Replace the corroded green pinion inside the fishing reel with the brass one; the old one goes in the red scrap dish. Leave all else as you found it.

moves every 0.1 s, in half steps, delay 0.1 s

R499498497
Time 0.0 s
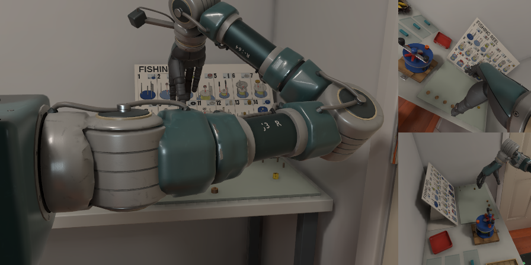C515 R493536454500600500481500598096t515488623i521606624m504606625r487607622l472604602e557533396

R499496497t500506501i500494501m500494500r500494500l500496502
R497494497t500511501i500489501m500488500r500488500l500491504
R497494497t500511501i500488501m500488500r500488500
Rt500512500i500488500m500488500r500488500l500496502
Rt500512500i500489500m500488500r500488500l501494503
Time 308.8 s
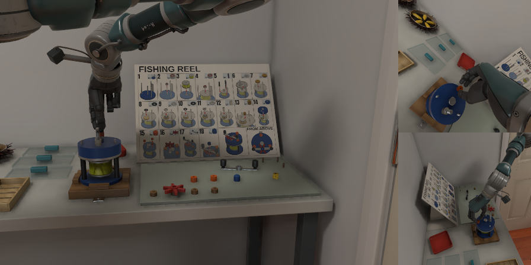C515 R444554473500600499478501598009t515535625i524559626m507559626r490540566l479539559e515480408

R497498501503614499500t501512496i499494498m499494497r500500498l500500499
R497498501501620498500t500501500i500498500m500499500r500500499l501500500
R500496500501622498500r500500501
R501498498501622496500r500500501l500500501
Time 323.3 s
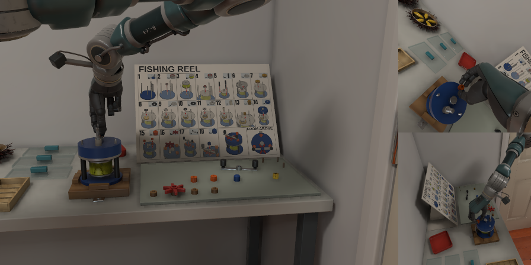C515 R444556473500600500462500593015t515532625i524561625m506561625r490540566l478539559e517480405

Rt500502500
hold
R496496499
R494492500
R494488500
R496486499
R497490497
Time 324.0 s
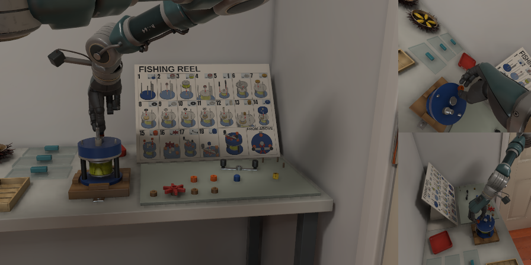C515 R444555473500600500462500593014t515532625i524561625m506561625r490540566l478539559e517479405

hold
hold
hold
R496498499500540500500t500505500i500495500m500495500e496528509
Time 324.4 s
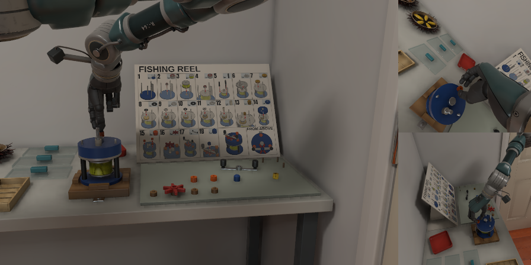C515 R444554473500600500462500593014t515532625i524561625m506561625r490540566l478539559e517479405

R496498499500582500500
R498498499501608498500i499497500m500498500
R497496501503616499500t501513496i498494498m500494497r500500498l501500499
R499498502503620497500t500501500i500499500m500499500r501500500l501500500
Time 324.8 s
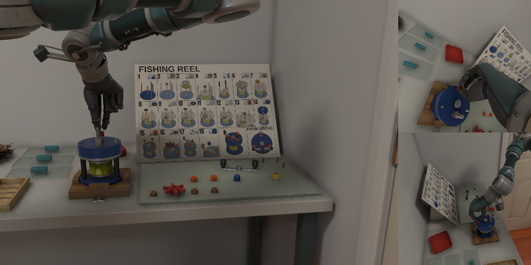C515 R444554473500600499527501596001t516540624i523556625m506556625r490540566l479539559e509483414

R500498500501622496500r500500501e411504572
R500498500501622498500t499495501r500500501l500500501
R501496498501622498500e412496553
R501498496501622498500e411470544
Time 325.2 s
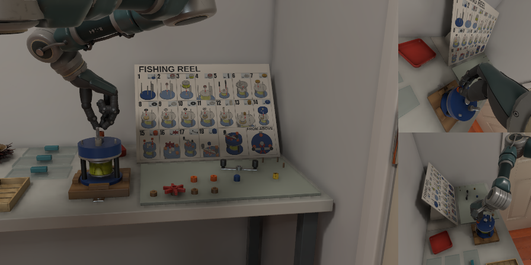C515 R444554474499600500590501544003t515538624i524556625m506556625r490540566l479539560e492484427

R503494499501622498500e412458538
R501494498501624498500e422464529
R501496496501624498500e442490520
R501498496503622499500
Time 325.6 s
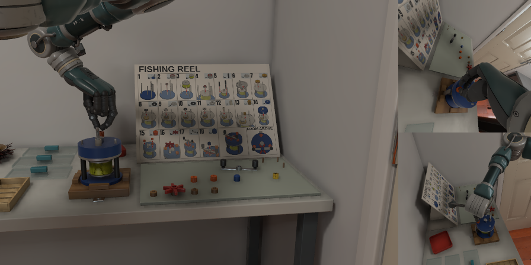C515 R444554473500600500592500461003t515538624i524556625m506556625r490540566l479539560e477478433

R501498496502620501500
R500500496502620501500
R498498495500620500500e512524496
R499498493500620500500
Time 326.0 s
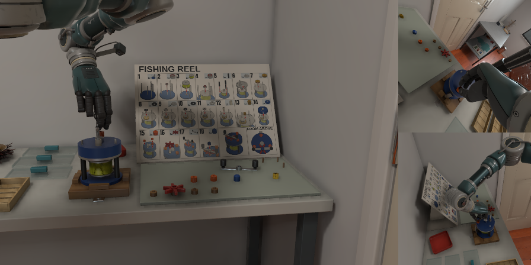C515 R444554473500600500532500405003t515538624i524556625m506556625r490540566l479539560e477484433

R498498495502620501500
R498500495502620501500
R498500495502620501500
R499500493502620501500
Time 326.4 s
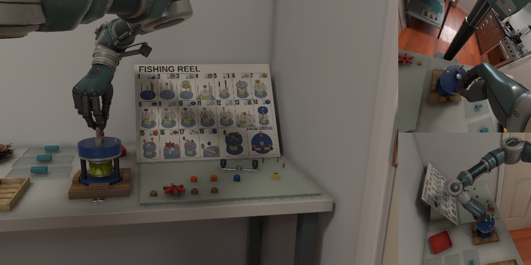C515 R444554473501600500450500413003t515538624i524556625m506556625r490540566l479539560e490486428

R496498494502620501500
R496498494502620501500
R495500496502620501500
R495500496504612501500
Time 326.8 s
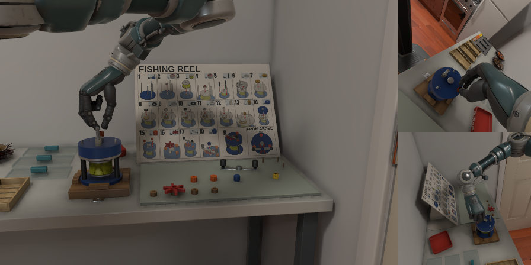C515 R444554473501600499402501480003t515538624i524556625m506556625r490540566l479539560e508485415

R495498496504602500500
R495498496504586501500
R493496495501552503500
R495498496502520501500
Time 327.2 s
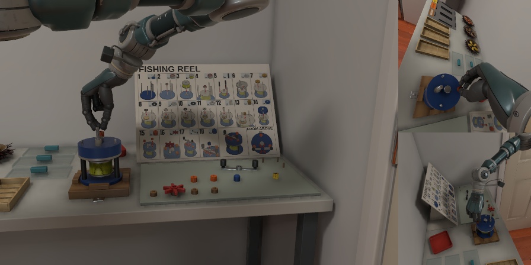C515 R444554473500600500407500537003t515538624i524556625m506556625r490540566l479539560e516481406

hold
R499500497500500500500
hold
hold
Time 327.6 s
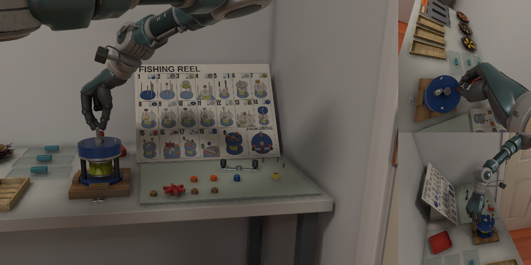C515 R444554473500600500408500539003t515538624i524556625m506556625r490540566l479539560e517481406

Ri497501500m498500500
hold
hold
hold
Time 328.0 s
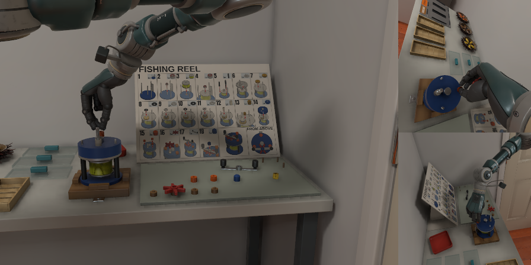C515 R444554473500600500408500539004t515538624i521557625m504556625r490540566l479539560e517481406

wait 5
R499510497
R501520498501496498500
R501516498501478498500
R503510499501456498500
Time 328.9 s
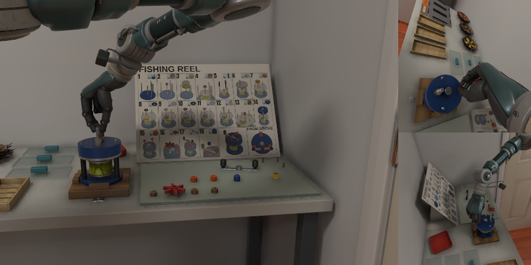C515 R443555473500600500407500536003t515538624i521557625m504554624r490540566l479539560e516482406

R503510499498426499500m499503502
R503508497498400499500m498505504e447524556
R503508497498382499500t500501501m498506505e427518570
R501508498498376499500m499508505
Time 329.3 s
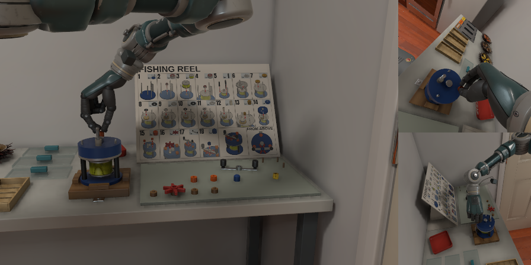C515 R444555473500600501404500472002t515538624i521557625m503553624r490540566l479539560e507486416

R501508498498374499500m500511506
R501508496499372497500t500500499m501515506
R500506496499372497500t500499499m502518507
R500506494497372497500t500498498m502520507
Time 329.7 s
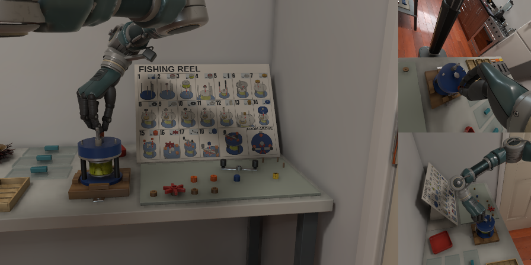C515 R444556474499600501460501408001t515539624i521557625m505552624r490540566l479539560e488488429

R500506494497372497500t500499500m501520507e419492534
R501506496497372497500m499520507
R501506496497372497500m496520506e451468515
R501506496497372497500m494520506e470458505
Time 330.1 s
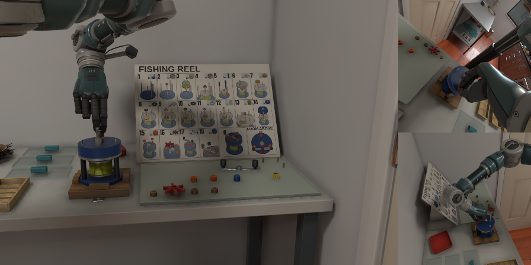C515 R444556474499600500545501411004t515537624i521557625m504556625r490540566l479539560e476484434

R502508494499372497500m493519506
R502508494499372497500m495516505
R501500498499372497500t500501500m502492498
R499500497499372497500t499503500m505485496
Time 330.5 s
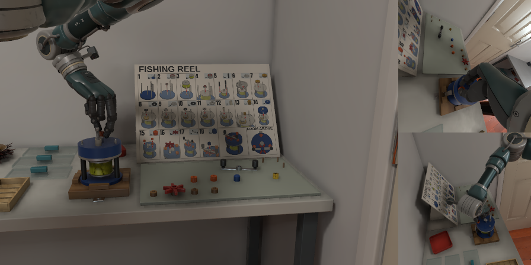C515 R444556474500600500598500479012t517537624i521557625m499570630r490540566l479539560e478476432

R497502497498374499500m504486496
R498502495498374499500t496503500
R499504493498374499500t495502499m501497498e584492456
R499504491498374499500t493500499e604522445
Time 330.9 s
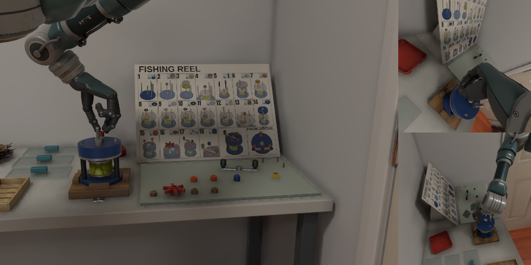C515 R444556474500600500585500553003t518539625i521557625m503557626r490540566l479539560e487472428

R501504492498374499500t492498499
R502504494500374500500t491495499m500499500
R500504494500382500500t493492500
R499502493500392500500t494490501
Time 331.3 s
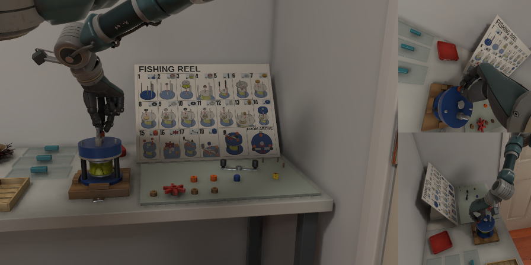C515 R444556473501600499505501600003t510538623i521557625m504556625r490540566l479539560e510475412

R498500495501410503500t497492502
R497500497501442503500t504501502i500497500
R499498497501474503500t507505501i500495499m501501501
R499492497t506506500i500493498e511506489
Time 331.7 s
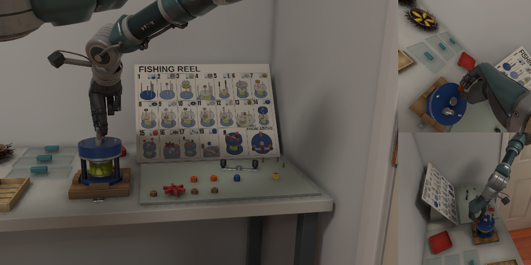C515 R444556473501600500461500592008t511534625i521558626m504556625r490540566l479539560e515475406

R499486497t504505499e507510492
R499490497500500500500t503506498i500497498
Rt501502499i500502500m499500499
Ri500504501
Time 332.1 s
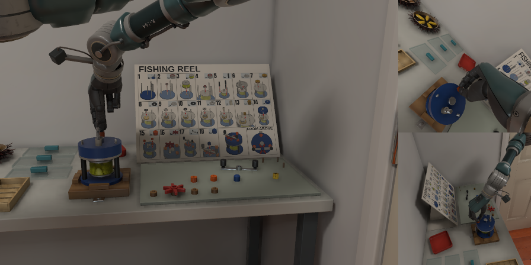C515 R444554473500600500461500592000t516540624i521553624m504556626r490540566l479539560e516476405

Rt500498501
R499498497t500493501i503506501m502505500
R501494498t500492500i503507500m502507500
R501494498500512500500i502506500e503514499
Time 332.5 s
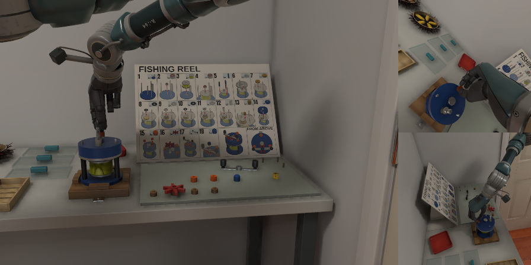C515 R444554473500600500461500592011t515534624i523560625m505560625r490540566l479539560e516476405

R499496497500546500500
R500498496501580498500
R496496499501596498500
R496498499503600499500
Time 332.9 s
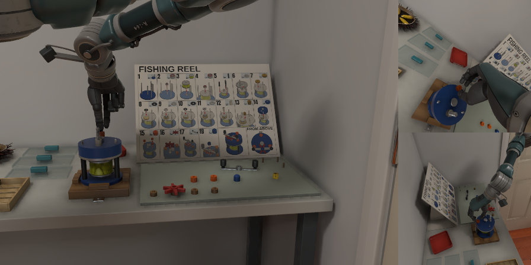C515 R445554473500600499505501600017t515531624i524563625m506563625r490540566l479539560e512478410

R496500499503600499500
R498498499501600498500
R498498499501600498500e423500557
R499498497501600498500e421496552
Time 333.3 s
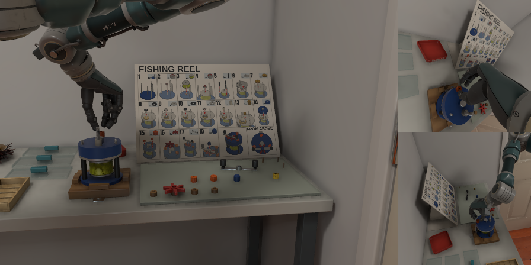C515 R445554474500600500568500573017t515531624i524563625m506563625r490540566l479539560e499479422

R497500497501600498500
R497502497501590498500
R497502497500554500500
hold
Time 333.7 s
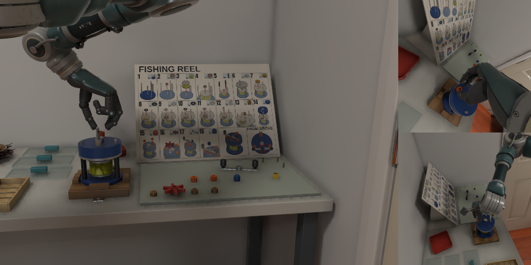C515 R444554473500600500597500524017t515531624i524563625m506563625r490540566l479539560e488480429

R500498496500502500500
hold
hold
hold
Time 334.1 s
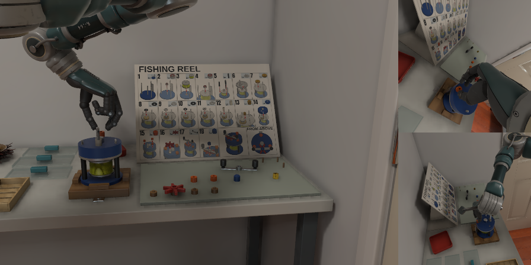C515 R444554473500600500597500523017t515531624i524563625m506563625r490540566l479539560e487480429

hold
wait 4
R496506499
R496516499
R496520499
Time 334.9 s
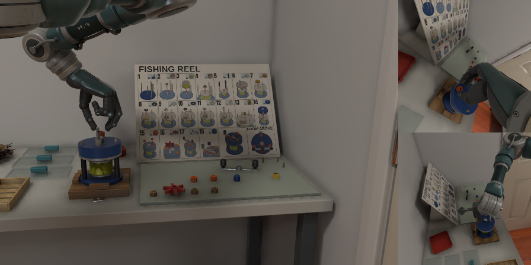C515 R444556473500600500597500523017t515531624i524563625m506563625r490540566l479539560e487481429

R497514497
R497506497
hold
hold
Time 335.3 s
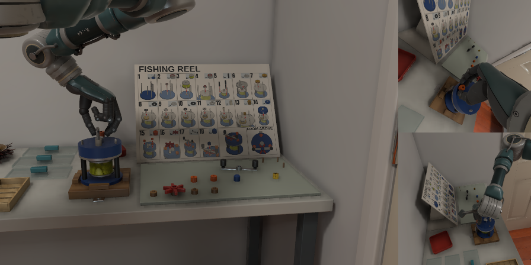C515 R444558473500600500597500523017t515531624i524563625m506563625r490540566l479539560e487482430

hold
Rt500504500i500496500m501496500
hold
Ri500496500m500495500
Rt500499500i500496500m500495500
Ri500495500m499500500
